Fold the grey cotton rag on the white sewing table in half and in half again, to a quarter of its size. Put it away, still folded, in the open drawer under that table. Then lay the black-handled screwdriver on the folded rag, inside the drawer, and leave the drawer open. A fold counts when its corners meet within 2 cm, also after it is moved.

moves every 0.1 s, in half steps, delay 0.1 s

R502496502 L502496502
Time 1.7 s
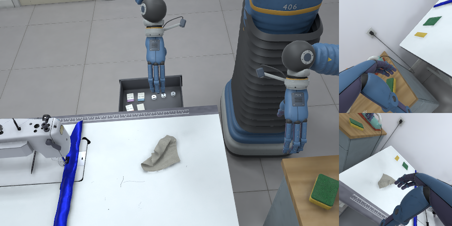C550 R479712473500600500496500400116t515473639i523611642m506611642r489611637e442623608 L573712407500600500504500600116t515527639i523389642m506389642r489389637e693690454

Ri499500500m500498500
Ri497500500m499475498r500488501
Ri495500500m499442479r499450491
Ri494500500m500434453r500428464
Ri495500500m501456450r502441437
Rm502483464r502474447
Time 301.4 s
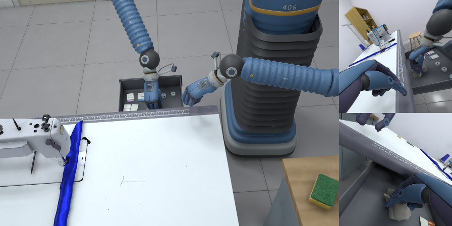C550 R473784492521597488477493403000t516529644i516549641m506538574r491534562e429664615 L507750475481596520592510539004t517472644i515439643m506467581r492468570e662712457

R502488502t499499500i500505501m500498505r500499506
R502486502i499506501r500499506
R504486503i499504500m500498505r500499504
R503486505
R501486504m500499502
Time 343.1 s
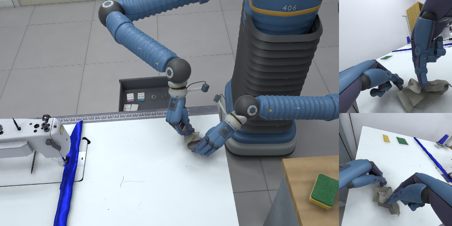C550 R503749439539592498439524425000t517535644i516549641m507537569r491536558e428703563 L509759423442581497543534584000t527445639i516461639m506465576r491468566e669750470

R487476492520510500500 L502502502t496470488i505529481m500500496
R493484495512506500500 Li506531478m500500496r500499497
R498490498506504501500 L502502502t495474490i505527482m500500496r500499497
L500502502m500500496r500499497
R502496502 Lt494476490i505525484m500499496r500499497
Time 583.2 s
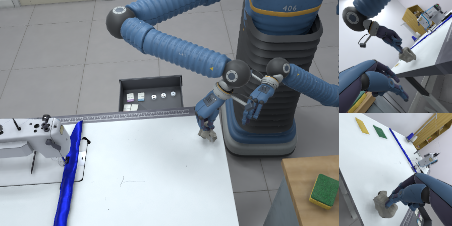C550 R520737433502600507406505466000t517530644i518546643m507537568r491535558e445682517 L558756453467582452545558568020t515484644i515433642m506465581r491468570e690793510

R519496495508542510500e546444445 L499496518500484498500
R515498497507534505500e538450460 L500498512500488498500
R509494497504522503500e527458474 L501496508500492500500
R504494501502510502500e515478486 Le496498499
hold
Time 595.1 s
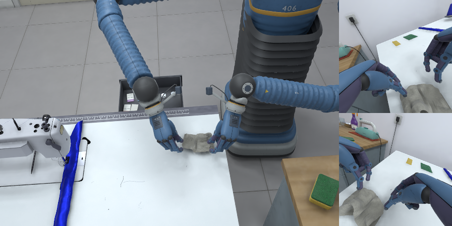C550 R495750424544590501500501400007t517526644i515562643m506535580r491531571e428678560 L521750422456590499497499600008t517475644i515438642m506465581r491468571e662737464

R518524499 L499520496e501486494
R510520500 L500516498e500496500
R506520501 L502516500e497506504
R504512503 L502508500
Rt499494499m500500501 L502502502
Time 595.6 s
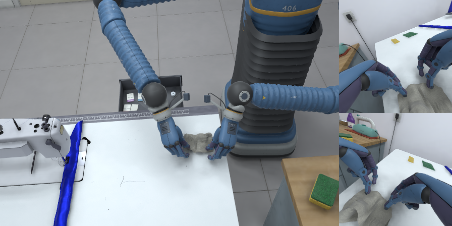C550 R499757423544590499496500400007t517526644i515562643m506534581r491531571e428679557 L520757420456590499497500600008t517475644i515438642m506465581r491468571e663734463

Lt498505499
Rt498493499
Rt498496499m501500500
Lm500501500
R504498501t498497500 L500498502t498504500m500501499
R506500501t498496500 L500500502t497504500
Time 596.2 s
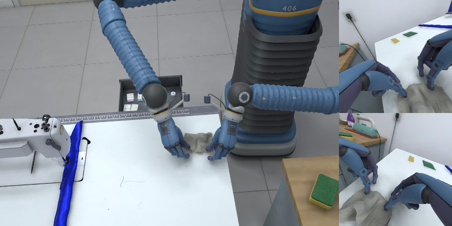C550 R499758423544590499496500400009t517524644i515562643m506534581r491531571e428680557 L520758420456590499497500600010t517476644i515438642m506465581r491468571e663734463

R506502503t497496500 L500502502t497504500
R504502503t497496500
Lt497502500
Rt496497500 Lt496501500
hold
Rt495497500i499500500
Rt497501500i499497500 Lt498498500i500503500
Rt498504500i500495500 Lt499496500i500505500
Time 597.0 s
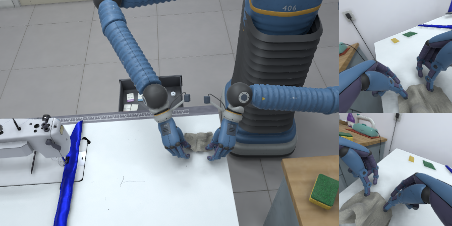C550 R500758423544590498496500400011t516521645i515562642m506533581r491531571e429680556 L520758420456590499497499600013t516480645i515438642m506466581r491468571e663735463

Ri500494500 Li500505500
Rt498504500i500494500 Lt499495500i500506500
Rt498504500i500494500 Li499506500
Ri500494500 L502502500t498495500i499506500
Rt498504500i500494500 Li500506500
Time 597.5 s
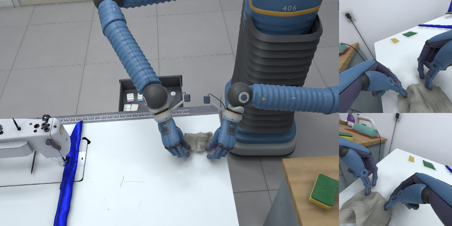C550 R500758423544590498496500400004t517525645i515554642m507534581r491531571e429680557 L520758420456590499497499600006t517477645i515445643m506466581r491468571e663735463

Ri500495500 Lt498495500i500506500
R504502503t498504500i500495500 Li500506500
Rt498504499i500495500 Li500506499
Ri500495500 Lt498496499i501506499
Rt498504499i500496500
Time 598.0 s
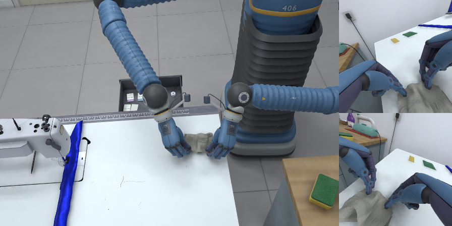C550 R500758423544590498496500400000t517528644i515545642m507535581r491531571e429680556 L520758420456590499497500600000t517474645i515455642m506466581r491468571e663735463

Rt498505499 Lt498495499i500502500
Rm500499500 L500502500t498495499
Rt498505499 Lt498495500
Rt498505499 Lt497495500
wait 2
Rt498505499 Lt498495499
L502502502
R501494504 L502494502
R501484506t498503500i501495498 L503484505t498495499
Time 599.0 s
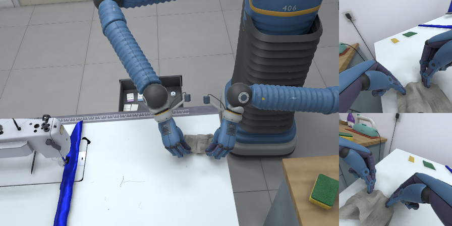C550 R500758423544590498496500400000t517531644i515543643m507535580r491531571e429680556 L519758420456590499497500600000t517469644i515457643m506466580r491468571e663735463

R503474507t499509499i502489495m500499497r500500497 L503474505
R503470505t499514499i503484492m500500496r500500496 L503468507t498495499
R503472505t499516499m500500496 L501470506
R503474505m500500496r500501496 L501476504
Rm500500496r500501496 L502484502t499495499i500499499
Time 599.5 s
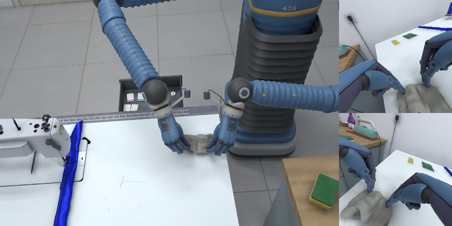C550 R500753424544590498496500400000t516532644i515542643m506536578r491531567e428679558 L519753421456590499497500600000t516468644i515456643m506465581r491468571e663733462

R502492502t499507500i501496497m500500496
Rt499503499i500499498r500501497 Li500500499
Ri500499498m500500496 Lt499498500i501504498m500501499r500500499
Ri500499498m500500498r500501499 Lt499497500i501506498m500501498r500500498
Rt499498500i500503499m500499499r500500502 Lt498500500i500500498r500500499
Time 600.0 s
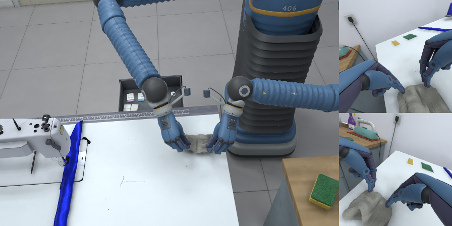C550 R500751424544590499496500400000t516532644i515545642m506536576r491533561e428679559 L519751421456590499497500600000t517466644i515454643m506465581r491468570e662732462

Rt499491500i500512500m500499502r500499506 Lt499507501i500490500m500501499
Rt498487500i499517501m500499502r500498508 Lt499511501i500484500m500501500r500500501
Rt499488500i500515501m500499503r500499506 Lt499510500
Li500492500r500500501
Rt499495499m500500502r500500501
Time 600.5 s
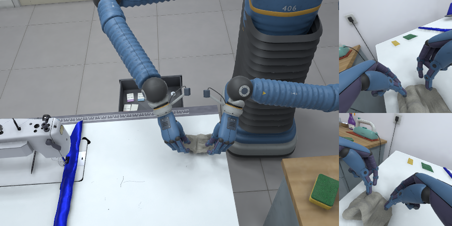C550 R500751424544590499496500400009t516524644i515561643m506535579r491532569e428679559 L519751421456590499497500600007t516476645i515441642m506467581r491468570e662732462

hold
Lt499503499m500499500
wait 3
Lm500499500
R503498509502500500500 L503498509
R503502515504500501500m500500501 L503502515502500502500
R503506515504500501500 L505506515e500506502
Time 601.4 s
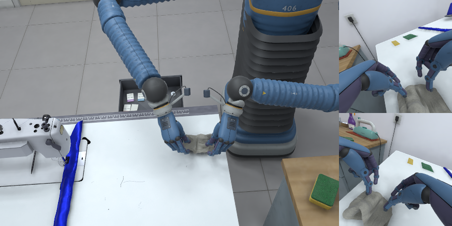C550 R500751425544590499496501400012t517522644i515564643m506534581r491532570e428679559 L520751421456590499497500600009t516475644i515438642m506466581r491468570e662732462

R502508513504500501500 L506508513504500501500
R502512511 L504512511
R503516507 L503516507m500499500
R502516502 L501518504
R502514502 L502514502
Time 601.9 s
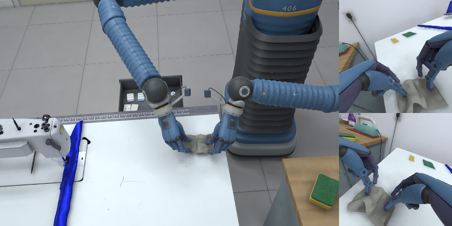C550 R500755427544590501496504400011t517522644i515564643m506534581r491532570e428680560 L520755424456590501497497600009t516475644i515438642m506466581r491468570e664735463

L502506500
Rt499497499
Ri500499500
L502496502
R502498500m500501500 Lt499504500m501500499
R504500501 L502498502
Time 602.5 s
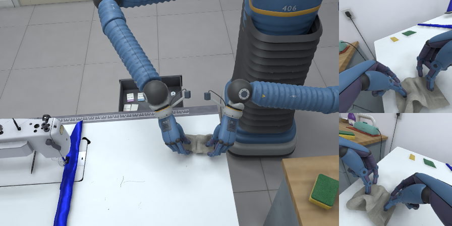C550 R500757428544590501496503400011t517523644i515563643m506534581r491532570e428681560 L520757424456590501497497600009t516475644i515438642m506466581r491468570e664736464

Rt498497500 L500500502
R506502503t498498500i500499500m501500499 L500502502
Rt498497500 L500502502
Rt497498500 L500502502t498502500
Li499500500
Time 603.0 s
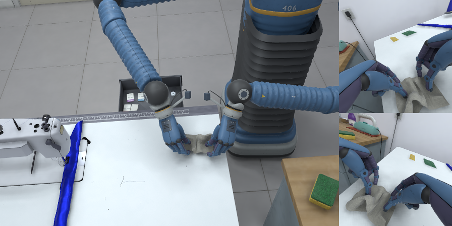C550 R500758427544590501496503400011t517521645i515562642m506534581r491532570e428681559 L520758424456590501497498600010t516478644i515438642m507467581r491468570e663736464

Ri499499500 Lt497503500
Rt496498500
Rt497501500i500498500 Lt498499500i500501501
Rt498505500i500495500 Lt498495500i500504501
hold
Rt498505500i500495500 Lt499495500i500505500
Rt498504500i500495500 Lt499496500i500506500
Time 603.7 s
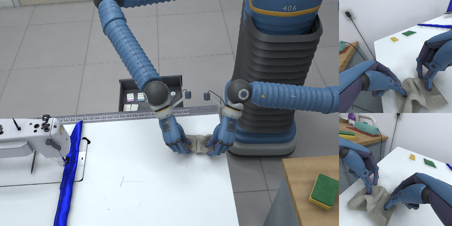C550 R500758427544590501496503400006t517524645i515557642m507534580r491532570e428681559 L520758424456590500497498600005t516474645i515441642m507467581r491468570e663736464

Rt498504500i500495500 Lt499496500
Rt498504500i500495500 Lt499496499i500505500
Rt498504500i500495500 Li499505500
R504502503t498504500i500495500 Lt498496499i499505500
Ri500495500 Lt498495499i500505500
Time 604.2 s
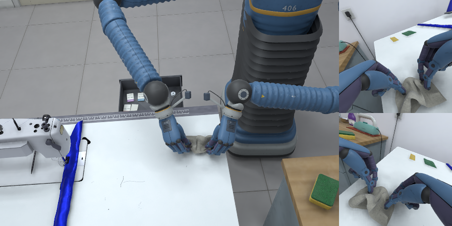C550 R500758427544590501496503400000t517527645i515550642m507534580r491532570e428681559 L520758424456590501497498600000t517469644i515450642m507466581r491468570e663737464

Rt498504499i500495500 L502504502t498495499i500505500
R502502502i500495500 Lt498495499i500505500
Rt497505500i500495500 Lt498497500i500503499
Rt498505500 L502504502t499491499i502509496m500500497r500500498
Rt498505499 Lt499485499i502513494m500500496r500500496
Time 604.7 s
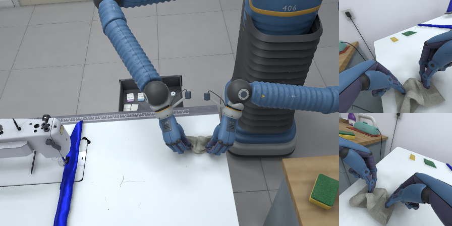C550 R501758427544590501496503400000t517530644i515543643m507535580r491532570e428681559 L520758424456590500497498600000t516468644i515452643m507465581r491468570e663736464

R503504505 Lt499483498i502514493m500500496
Lm500500496r500500496
Rt498505499 Lm500500496r500499496
R502502502 Lm500500496
L502502502m500500496r500499497
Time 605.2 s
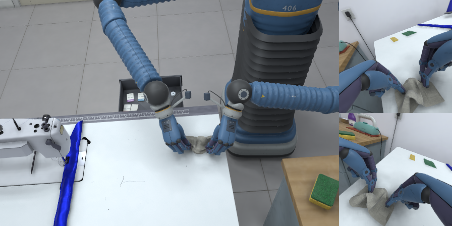C550 R501758427544590501496503400000t517532644i515543643m507535580r491532570e428681559 L520758424456590501497498600000t516467644i515452643m507464578r491468564e663737464

R502504502t498505499 Lr500499497
Lm500500496r500499497
L502504502r500499497
Rt498501500i500497499 Lr500499498
Rt498507500i501492497m500499499r500500499 Lm500500496r500498498
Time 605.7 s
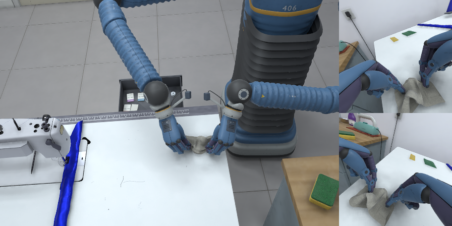C550 R501758427544590501496503400000t517532644i515543643m507535580r491532570e428681559 L520758424456590501497498600000t516467644i515452643m506464577r491466559e663737464

Rt499512499i503487494m500500496r500500496
Rt499516498i503485492
R503502505m500500496r500500496
Rm500500496r500501496 Lm500500496
Rt499515499m500500496
Rm500500496r500501497
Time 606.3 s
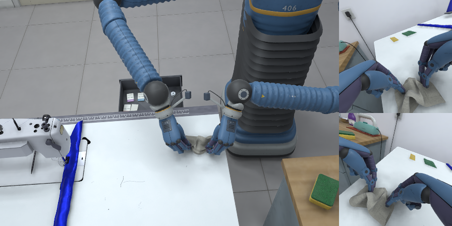C550 R501758427544590501496503400000t517533644i518543643m506536577r491532564e428681559 L520758424456590501497498600000t516467644i515452643m506463576r491464558e663737464

Rm500500496r500501497
Rr500501497
Rm500500496r500501497 L502502502m500500496
R501492504r500501498 L501492504
R501480506m501500496r500502498 L503482509
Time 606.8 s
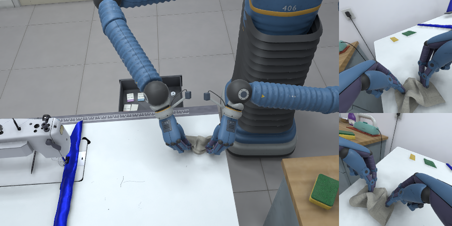C550 R501758427544590501496503400000t517533644i518543643m506536574r491534559e428681559 L520758424456590501497498600000t516467644i515452643m506463576r491464558e663737464

R501472506t499513499i500487493m501500496 L502472511t500487499i503513495
R503466507t498508499i499491495 L504466511t499491499i502509496
R503466507t499510499i500489495m500500496 L504468509t499493500i501508497r500500501
R501468504t499511499i501488494 L504470509m501500496r500501502
R501472504t499513499i502486493 L503472509e493486495
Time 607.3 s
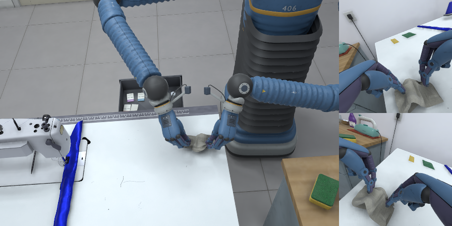C550 R500752429544590501496503400000t517533644i516543643m507536572r491536558e427681562 L520752426456590501497498600000t517467644i515452643m506463574r491464558e663735463

R501476504i502488493m500500496 L501474508
R501484504t499514499i502489493 L503482505
R502490502t499511499i502492494r499501499 Lr500500501
Rt499503499i500498498m500501496r499500500
Rm500500498r500499502
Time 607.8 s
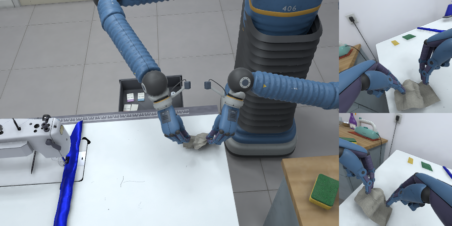C550 R500747429544590501496503400000t516534644i515544642m506536570r491536557e427680563 L520747427456590501497497600000t516468644i515452643m507464574r491465560e663732462

Rt499501500i500497499m500499500r501498504
Rt499496500i500502499m500498503r501498505
Rt499488500i500513500m499498506r500498507 L502496502
Rt499483500i500519500m499498509r500499507
Ri500517501r500499507
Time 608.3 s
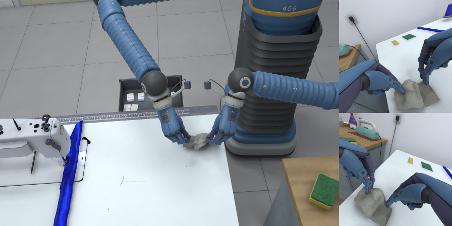C550 R500747429544590501496503400000t517531644i515550642m506535572r491533563e427680563 L520747427456590501497497600000t516468644i515452643m507464574r491465560e663732462

Rm499499504r500498504
Rm499501502
Rm500501502
hold
Rm501500501
Rt499498500m501500500
hold
Rt499498500
Ri500499499
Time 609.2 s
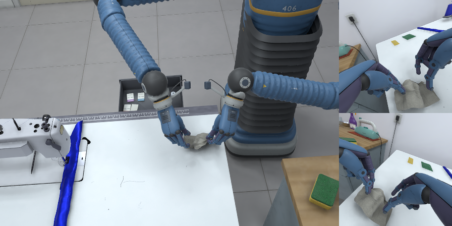C550 R500747429544590501496503400018t516517644i515567643m506534580r491531570e427680563 L520747427456590501497497600000t516468644i515452643m507464574r491465560e663732462

R502498502
R502506500496500501500
R502514500490500500500i500499500
R502520498488500500500
R502522500488500500500
R504522501
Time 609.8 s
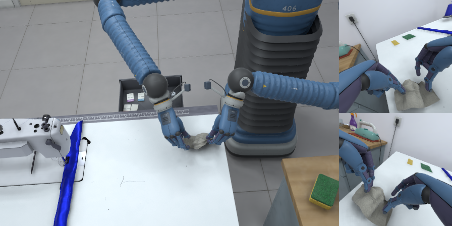C550 R500751428544590495496497400018t516517644i515565642m506534579r491531570e427682564 L520747427456590501497497600000t516468644i515452643m507464574r491465560e663732462

R502522500
R502518500
R502516500e502496486
R504508503t499500500
hold
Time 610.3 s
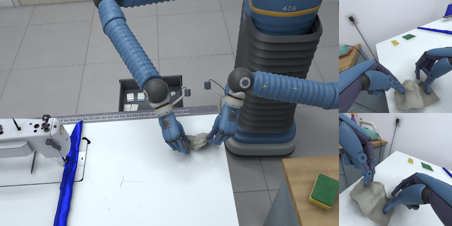C550 R500757428544590494496495400018t516516644i515565642m506534579r491531570e427683563 L520747427456590501497497600000t516468644i515452643m507464574r491465560e663732462

Rt499501500
Rt498501500
Rt498501500m500500501
Rt498502500m501500501
hold
R502500502t497502500
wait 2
Rt498504500i500497500
Rt498505500i500495500
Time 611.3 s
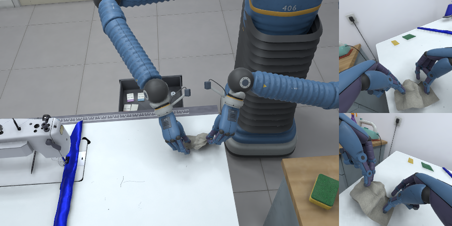C550 R500757428544590494496495400016t516518644i515565642m506534580r491531570e427682563 L520747427456590501497497600000t516468644i515452643m507464574r491465560e663732462

Ri500495500
Rt498505500i500495500
Rt498505500i500495500
Rt498505500i500495500
R504500501t498505500i500495500
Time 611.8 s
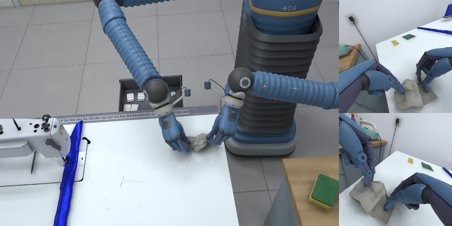C550 R500757428544590494496495400007t517523645i515557642m506534580r491531570e427682563 L520747427456590501497497600000t516468644i515452643m507464574r491465560e663732462

Ri500495500
R504498503t498505500i500495500
Ri500494500
Ri500494500
Rt498504499i500494499
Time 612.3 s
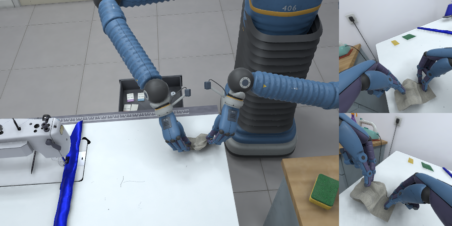C550 R500757428544590494496495400001t517526645i515549643m507534580r491531570e427682563 L520747427456590501497497600000t516468644i515452643m507464574r491465560e663732462

R502500502i500494499
Rt498505500i500495500
Rt497505499i500496500
hold
hold
R504500501t498505499
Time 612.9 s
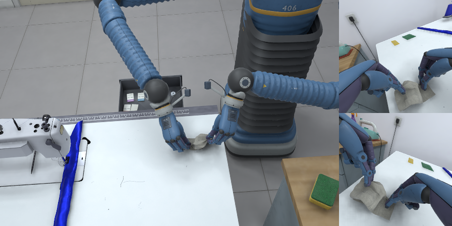C550 R500757428544590494496495400000t517531644i515543643m507535580r491531570e427682563 L520747427456590501497497600000t516468644i515452643m507464574r491465560e663732462

hold
Rt499503500i501495498
R502498502t499508500i502490496m500500498r500501498
Rt499514499i503486493m500500496r500500496
R504500503t499515499i503486493m500500496r500500496
Rm500500496r500501496
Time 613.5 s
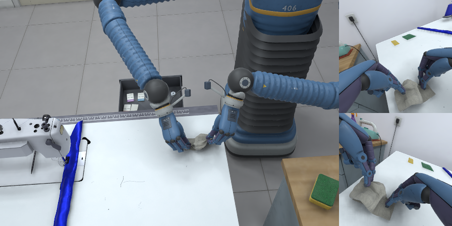C550 R500757428544590494496495400000t517531644i518542643m506535578r491531567e427682563 L520747427456590501497497600000t516468644i515452643m507464574r491465560e663732462

R502498502m500500496r500501496
R502498502
Ri495488493m501500496r500501497
Rr500501497
Ri496487493m500500496r500501497
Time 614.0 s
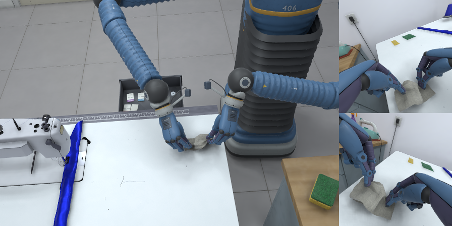C550 R500757428544590494496495400000t516532644i521541643m506536575r491533562e427682563 L520747427456590501497497600000t516468644i515452643m507464574r491465560e663732462

R502496502r500501497
R502490502r500502498
R503482505m501500496
R503476505
R503472505t501514499
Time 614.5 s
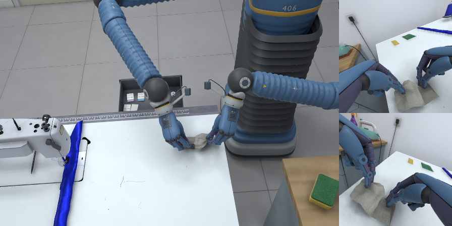C550 R500756428544590494496495400000t515533644i522541643m506536574r491535558e427682563 L520747427456590501497497600000t516468644i515452643m507464574r491465560e663732462

R502470502i496487493
R502470502
R504472503
R503474505i499489493
R502482502
